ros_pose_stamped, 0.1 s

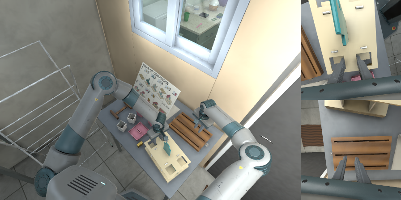R 704 -239 118, 1 0 -100, 52 86 0, 27. L 517 -24 104, 0 0 -100, -86 51 0, 38. Base. Camera 111 -179 1088, 55 27 -79, 43 -90 -2
right_pose: {position: {x: 0.7036, y: -0.2389, z: 0.1185}, orientation: {x: 0.267, y: 0.964, z: 0.001, w: 0.003}}
right_gripper: {position: 0.0274}
left_pose: {position: {x: 0.5175, y: -0.0240, z: 0.1040}, orientation: {x: 0.493, y: -0.870, z: 0.001, w: 0.003}}
left_gripper: {position: 0.0382}
base: {forward: 0.0000, left: 0.0000, turn_left: 0.000}

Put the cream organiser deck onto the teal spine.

right_pose: {position: {x: 0.7034, y: -0.2392, z: 0.1188}, orientation: {x: 0.267, y: 0.964, z: 0.000, w: 0.003}}
left_pose: {position: {x: 0.5177, y: -0.0245, z: 0.1008}, orientation: {x: 0.493, y: -0.870, z: 0.003, w: 0.005}}
left_gripper: {position: 0.0283}
